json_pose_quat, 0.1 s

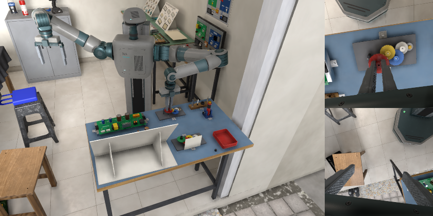R 405 -446 343, 0 0 -100, 0 100 0, 128. L 444 279 63, 0 0 -100, -40 92 0, 13. Base. Camera 1703 266 1013, -80 -2 -60, -5 100 3
{"right": {"position": [0.405, -0.446, 0.343], "rotation": [0.001, 0.000, -1.000, -0.001], "gripper": 0.128}, "left": {"position": [0.444, 0.279, 0.063], "rotation": [0.000, 0.205, -0.979, 0.001], "gripper": 0.013}, "base": [0.000, 0.000, 0.000]}

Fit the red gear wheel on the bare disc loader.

{"left": {"position": [0.445, 0.279, 0.058], "gripper": 0.000}}
